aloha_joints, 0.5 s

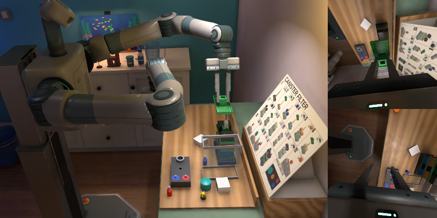R joints 98 23 -92 126 -83 87 13, 435 -41 990, 0 0 -100, 100 0 0, 63. L joints 103 18 -94 75 115 -73 -34, 694 -29 1090, 0 -41 -91, 100 1 0, 28. Torso joints 694. Base. Camera 513 -1119 1720, -5 85 -52, 100 2 -5
[1.798, 0.313, -1.633, 1.305, 2.007, -1.279, -0.594, 0.21, 1.711, 0.399, -1.599, 2.199, -1.453, 1.517, 0.221, 0.49, 0.694, 0.000, 0.000, 0.000]

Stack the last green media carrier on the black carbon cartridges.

[1.733, 0.281, -1.665, 1.256, 1.972, -1.220, -0.631, 0.19, 1.709, 0.399, -1.600, 2.200, -1.454, 1.516, 0.221, 0.49, 0.695, 0.000, 0.000, 0.000]
